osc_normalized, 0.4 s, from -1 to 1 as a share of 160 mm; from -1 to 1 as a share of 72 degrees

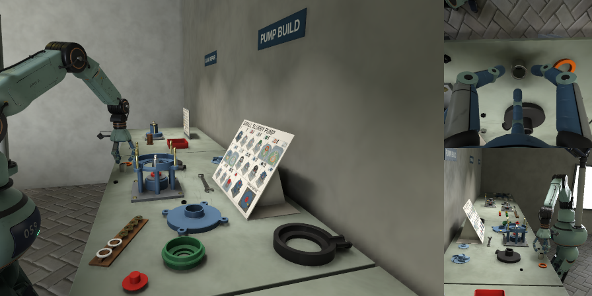R 252 559 913, 0 1 -100, 43 90 1, 52, tips 0 -34 146, 29 17 146, -30 17 147. Base. Camera 496 -796 1258, 17 96 -22, 98 -17 1

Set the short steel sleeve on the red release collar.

[-0.002, 0.002, -0.152, 0.004, 0.006, 0.000, 0.26, 0.000, 0.000, 0.000, 0.000, 0.000, 0.000, 0.000, 0.000, 0.000, 0.000, 0.000, 0.000]
